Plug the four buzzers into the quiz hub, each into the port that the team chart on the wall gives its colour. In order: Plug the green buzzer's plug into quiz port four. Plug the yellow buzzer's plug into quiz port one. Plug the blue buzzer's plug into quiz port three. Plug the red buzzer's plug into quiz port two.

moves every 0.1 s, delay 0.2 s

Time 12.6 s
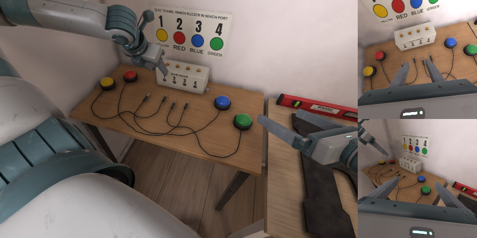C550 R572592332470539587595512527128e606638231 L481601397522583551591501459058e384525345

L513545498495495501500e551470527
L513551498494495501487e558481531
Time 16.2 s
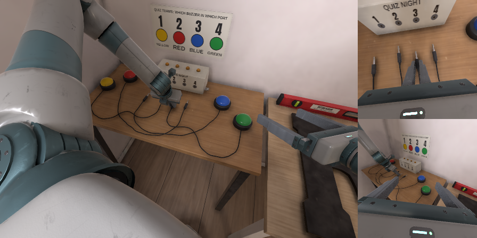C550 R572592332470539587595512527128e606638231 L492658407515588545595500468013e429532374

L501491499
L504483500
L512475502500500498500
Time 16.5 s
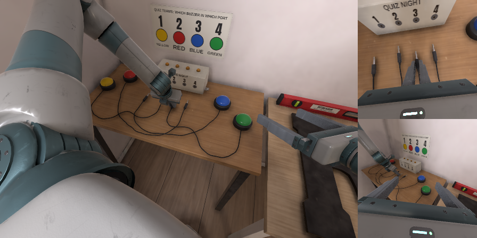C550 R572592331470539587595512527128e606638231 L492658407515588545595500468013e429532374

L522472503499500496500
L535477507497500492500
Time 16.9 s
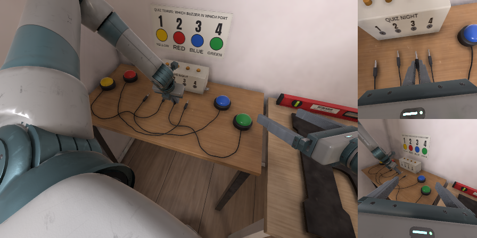C550 R572592332470539587595512527128e606638231 L498650408518588544595496468013e430526373

L543498518497500489500e519511507
L531498520498501492500
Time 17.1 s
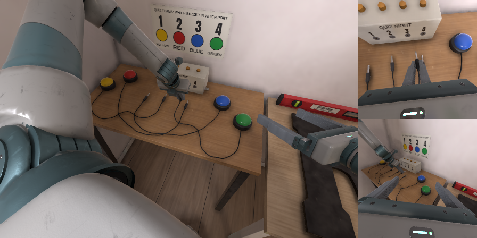C550 R572592332470539587595512527128e606638231 L506648411524588541594489469013e433524373

L518499518499501495500
L508498512
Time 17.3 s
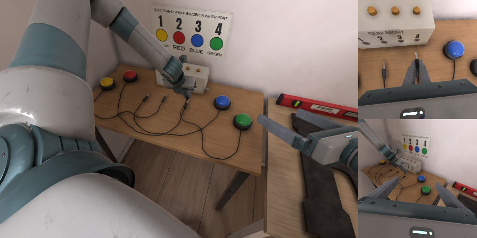C550 R572592332470539587595512527128e606638231 L513648414530587540593482469013e437526374

hold
hold
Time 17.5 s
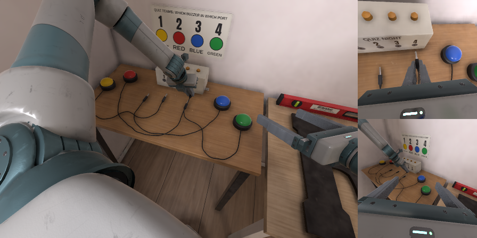C550 R572592331470539587595512527128e606638231 L516648418532586539593480468013e439527375

hold
L500501500
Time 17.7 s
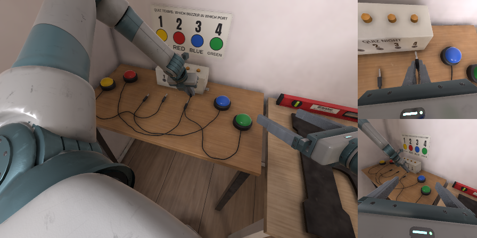C550 R572592331470539587595512527128e606638231 L517648418533586539593479468013e440527375

L500503502
L501502505
L502500507
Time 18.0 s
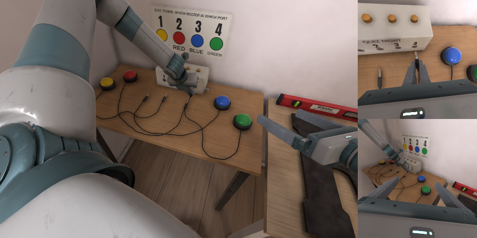C550 R572592331470539587595512527128e606638231 L517648419533586539593479468013e440527375

L503499508
L504498509
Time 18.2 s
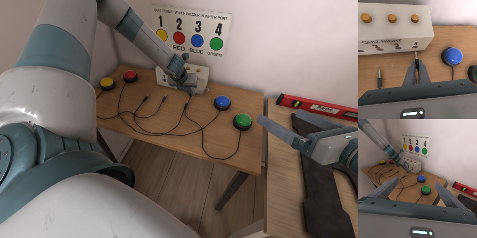C550 R572592331470539587595512527128e606638231 L517649420533586539593479468013e441527375

L504498510
L504498511
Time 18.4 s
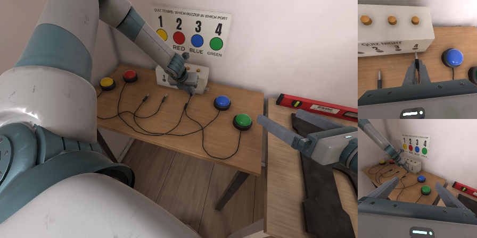C550 R572592331470539587595512527128e606638231 L517649421533586539593479468013e442527376

L504499511
L504499511
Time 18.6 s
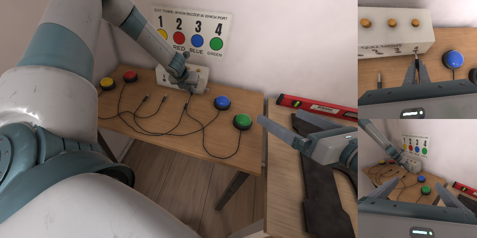C550 R572592331470539587595512527128e606638231 L518649423533586539593479468013e445526376

L504499511
L505498514
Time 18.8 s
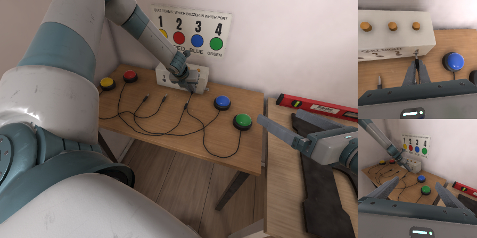C550 R572592331470539587595512527128e606638231 L519649426533586539593479468013e447526376

L506499514
L506498515502499500500
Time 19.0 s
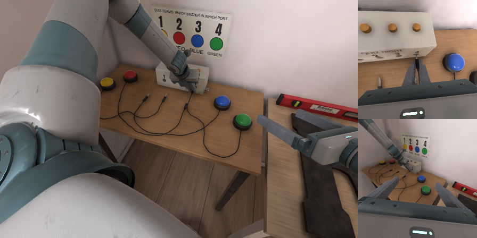C550 R572592332470539587595512527128e606638231 L519649427533587538592479468013e450525376

L506498515
L505498514
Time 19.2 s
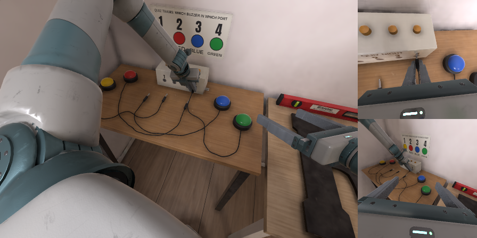C550 R572592332470539587595512527128e606638232 L520649429533587537592479468013e454523376

L503499506
L500498500
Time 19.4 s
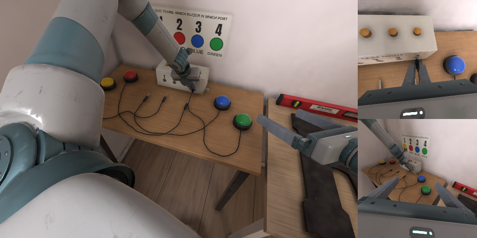C550 R572592332470539587595512527128e606638232 L520649431532587537593479469013e457523376

L500498498
L499498496
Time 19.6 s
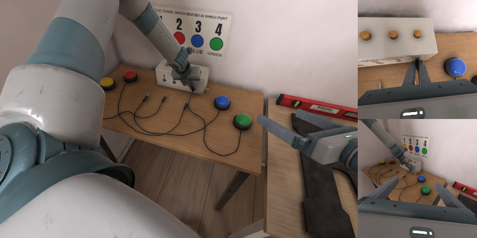C550 R572592332470539587595512527128e606638231 L520649431532587538593479469013e456523376

hold
hold
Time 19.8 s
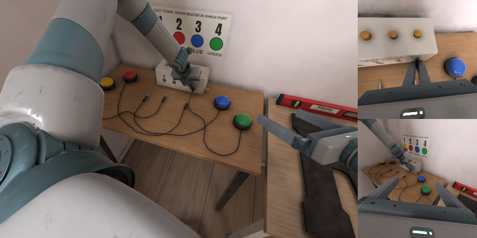C550 R572592332470539587595512527128e606638231 L520649431532587538593480469013e455524376

hold
R500499498 L500498496500500500515
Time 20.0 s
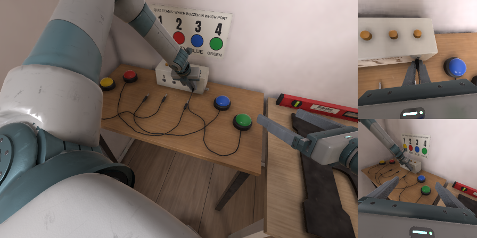C550 R572592331470539587595512527128e606638230 L520649430532586539593480469013e453524376

hold
hold
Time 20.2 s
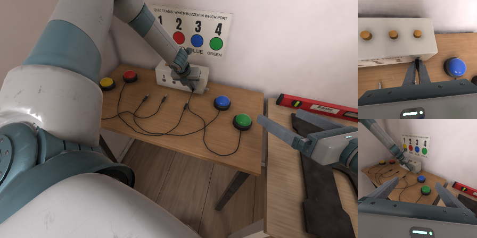C550 R572592331470539587595512527128e606638230 L520649430532586539593479469013e452525376

hold
L498496496
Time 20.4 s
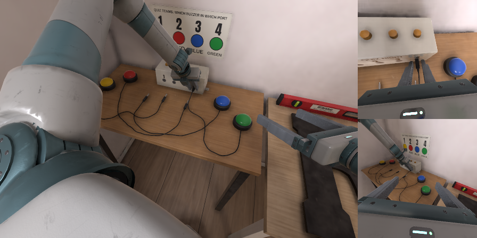C550 R572592331470539587595512527128e606638231 L520649430532586539593479469028e452525376

L496489493e493494498
L489481489
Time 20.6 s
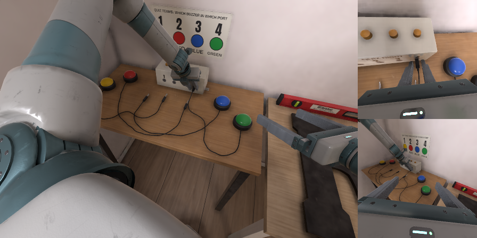C550 R572592331470539587595512527128e606638231 L520649430532586539593479469028e452524376

L481477485501500501500
L469482482501500503500
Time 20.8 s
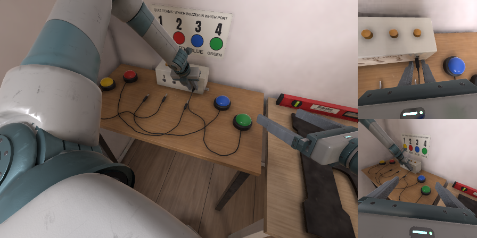C550 R572592331470539587595512527128e605638231 L519648429532586539593479469028e450524375

L456492480502500506500
L446501480503500508500
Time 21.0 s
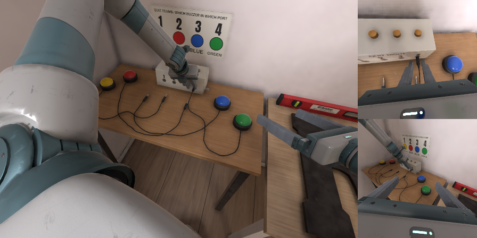C550 R572592331470539587595512527128e605638231 L517644427532586539593480469028e446521374

L440506479503500509500
L440506479503500510500e459503490
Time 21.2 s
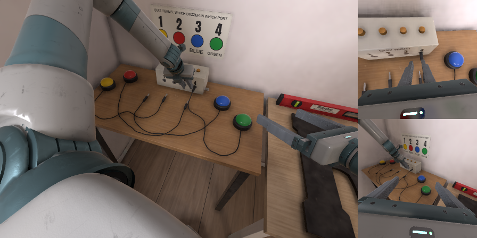C550 R572592332470539587595512527128e606638231 L510642424530587540593483468028e439519373

L442506480503500510500e463506490
L451505482503500508500e467504490
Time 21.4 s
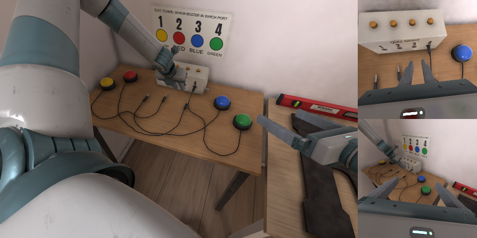C550 R572592332470539587595512527128e606638231 L499643420525587542594488468028e431519371

L462504486502500505500
L476502490501500503500
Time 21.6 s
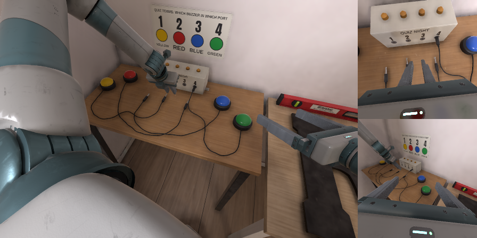C550 R572592332470539587595512527128e606638231 L488644416520588544595495468028e423520369

L488501495
hold
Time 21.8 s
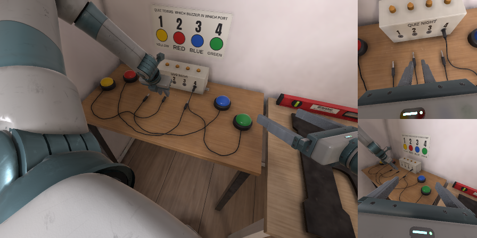C550 R572592332470539587595512527128e606638231 L481645414517588545595498468028e417521367

hold
hold
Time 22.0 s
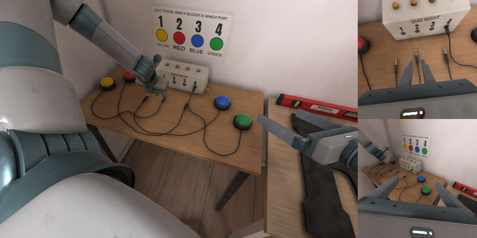C550 R572592332470539587595512527128e606638231 L478646413516588545595499467028e415521366

hold
L501504501
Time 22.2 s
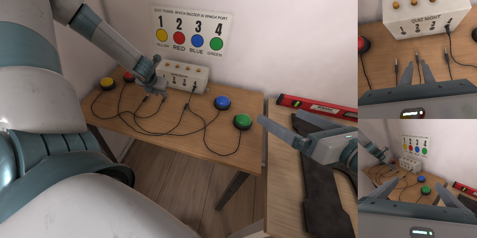C550 R572592332470539587595512527128e606638231 L478646413516588545595500468028e415521366

L502510505
L503518509
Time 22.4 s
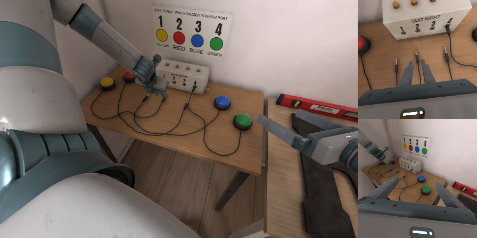C550 R572592332470539587595512527128e606638231 L478646413516588545595500468028e415521366

L504523512500499500500
L504523511
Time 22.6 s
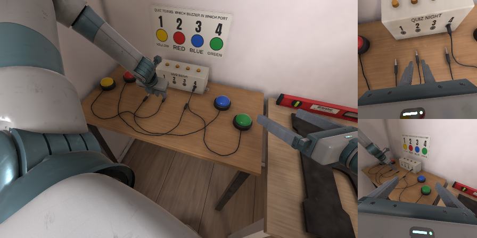C550 R572592332470539587595512527128e606638231 L478648414515588545595500468028e417522367

L504519510
L504513507
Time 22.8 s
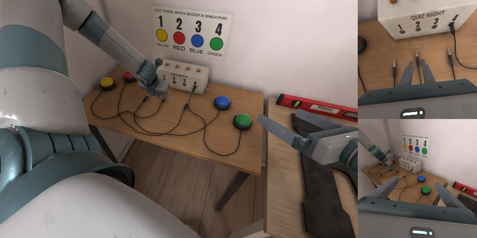C550 R572592332470539587595512527128e606638231 L479653417515588545595500468028e419525369

L502509504
L502504502
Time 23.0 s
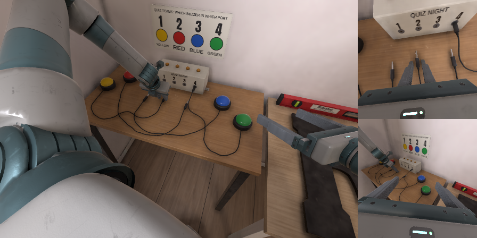C550 R572592332470539587595512527128e606638231 L479657418515588545595500469028e421528370

L500502500
hold
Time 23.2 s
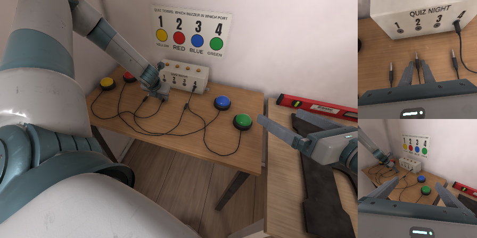C550 R572592332470539587595512527128e606638231 L480658419515588545595500469028e423530371

hold
L500498499
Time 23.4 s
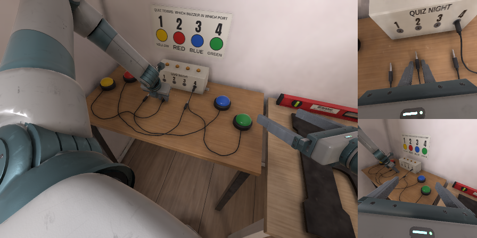C550 R572592332470539587595512527128e606638231 L480659420515588545595500468028e423530372

L500498499500500500472
hold
hold
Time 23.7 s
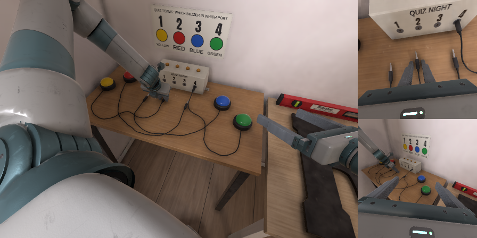C550 R572592332470539587595512527128e606638231 L480659420515588545595500469028e423531372

hold
hold
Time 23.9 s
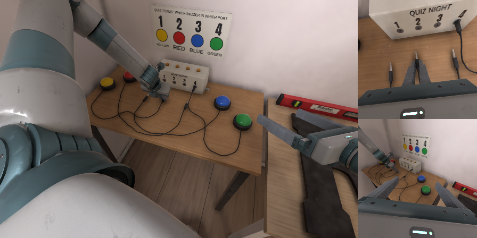C550 R572592332470539587595512527128e606638231 L480659420515588545595500468012e423530372

hold
L499490499
L498481501
L493473506e495480493
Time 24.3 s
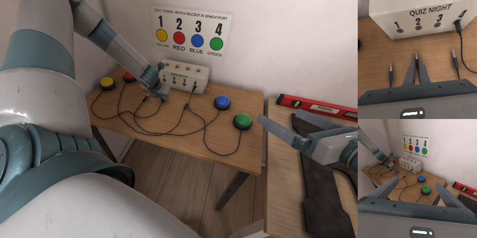C550 R572592332470539587595512527128e606638231 L480659420515588545595500469012e423530372

L488472511e495478492
L484481520e501481495
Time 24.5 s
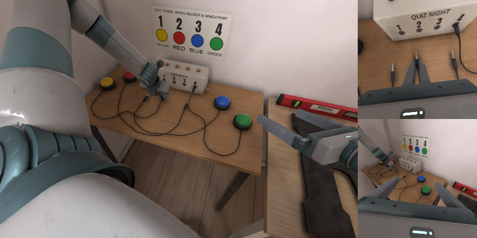C550 R572592332470539587595512527128e606638231 L479655420515588545595500468012e422528371

L484490527e510488500
L490497529e520494505
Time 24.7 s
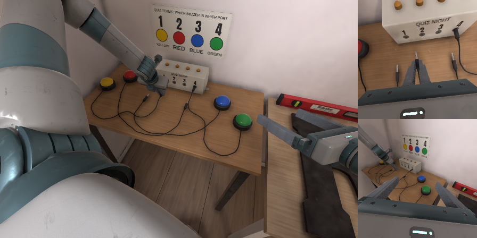C550 R572592332470539587595512527128e606638231 L477650423516588545595499468012e420524369

L498499525e523497507
L502499515e518500506
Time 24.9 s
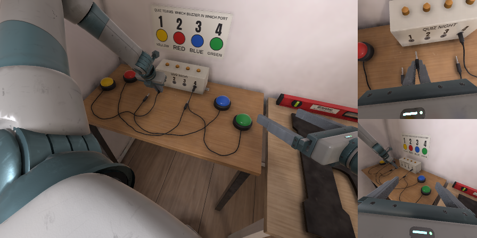C550 R572592332470539587595512527128e606638231 L474649428515588545595499468012e422521369

Le510500503
L500498500501500500500
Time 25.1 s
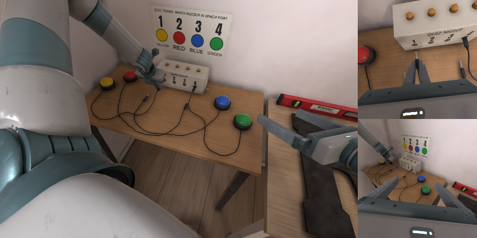C550 R572592332470539587595512527128e606638231 L474650432515588545595500468012e425521369

hold
hold
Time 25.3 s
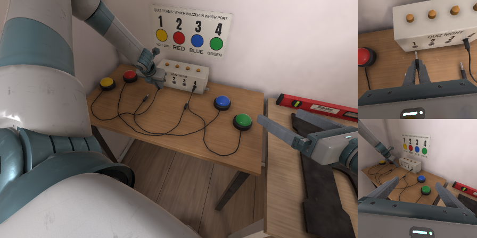C550 R572592331470539587595512527128e606638231 L474649433515588545595500468012e427520370

L502499503
L503499507
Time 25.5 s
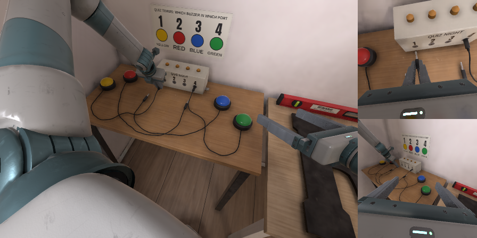C550 R572592331470539587595512527128e606638231 L474649433515588545595500468012e427521370

L504499510
L504498510
